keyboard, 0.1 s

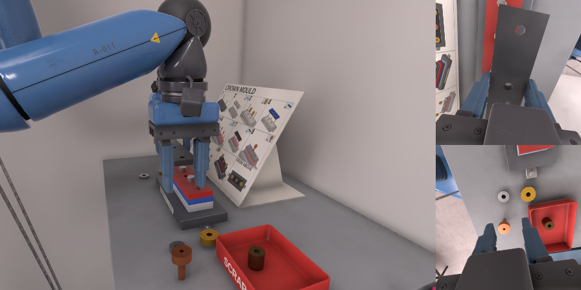R -48 163 395, 0 100 0, 92 0 40, 41. L -100 168 611, 0 100 0, -92 0 -40, 54. Base. Camera 1159, 1 26 97, 100 -3 0

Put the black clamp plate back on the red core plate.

R> d1 f13 s15 L> d9 s3 x14
